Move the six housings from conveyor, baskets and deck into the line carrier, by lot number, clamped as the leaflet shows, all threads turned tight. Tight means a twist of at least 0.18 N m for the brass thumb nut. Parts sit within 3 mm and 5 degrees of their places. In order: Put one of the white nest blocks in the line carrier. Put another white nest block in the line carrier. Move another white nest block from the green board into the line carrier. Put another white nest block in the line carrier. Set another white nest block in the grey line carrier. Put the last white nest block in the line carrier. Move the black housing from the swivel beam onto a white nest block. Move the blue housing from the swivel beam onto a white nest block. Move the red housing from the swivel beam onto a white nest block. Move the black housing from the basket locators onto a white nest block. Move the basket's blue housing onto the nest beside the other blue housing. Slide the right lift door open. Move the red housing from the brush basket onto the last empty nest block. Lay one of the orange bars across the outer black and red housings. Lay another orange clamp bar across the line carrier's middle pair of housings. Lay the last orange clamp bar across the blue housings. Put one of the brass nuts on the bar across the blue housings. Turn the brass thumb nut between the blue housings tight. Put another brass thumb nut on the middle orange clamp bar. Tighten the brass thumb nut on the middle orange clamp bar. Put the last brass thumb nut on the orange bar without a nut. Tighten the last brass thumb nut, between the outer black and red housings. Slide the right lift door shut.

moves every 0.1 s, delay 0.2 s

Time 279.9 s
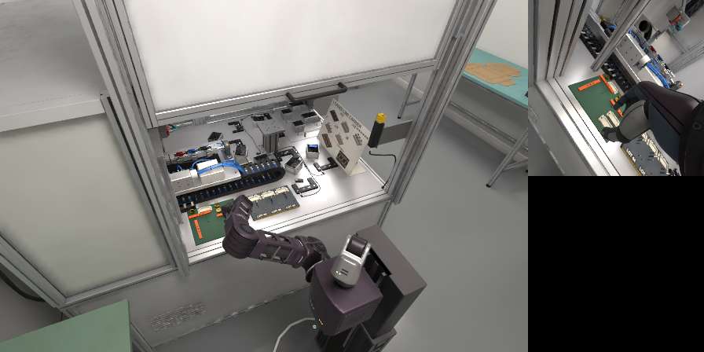C543 R472758459499600500438499578023t513515604i513564606m505537562r492533555l482533550e494686383

B478519469
B489509485
hold
hold
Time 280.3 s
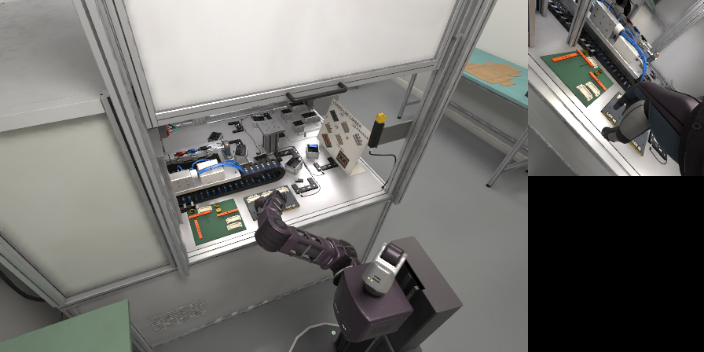C543 R500758464498600500447499585023t513515604i513564606m505537562r492533555l482533550e508686386

hold
hold
hold
hold
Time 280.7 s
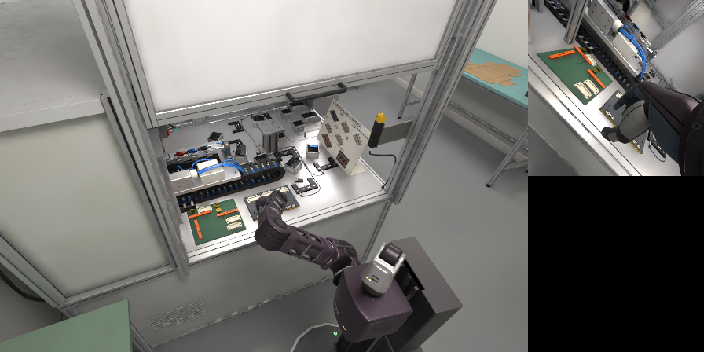C543 R498759464499600500447500585023t513515604i513564606m505537562r492533555l482533550e508686386

hold
R495506503500501500500
R489513506500502500500
R482521511500503500500
